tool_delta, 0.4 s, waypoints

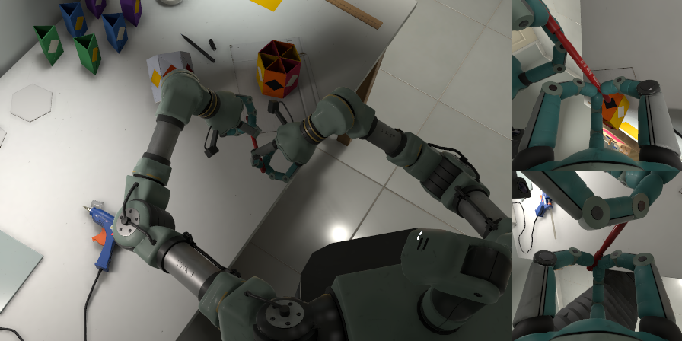R 71 1271 645, -63 76 -16, 74 65 19, 5, tips 0 -13 131, 6 7 130, -6 7 130. L 53 1263 744, 63 77 14, -75 64 -16, 4, tips 0 14 133, 7 -5 133, -6 -4 133. Camera 1375, 4 89 45, 100 -5 0

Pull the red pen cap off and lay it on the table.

R484500500499501500496t500516488i484485480m512484486 L490500500500500500496t500492495i489506492m511506492
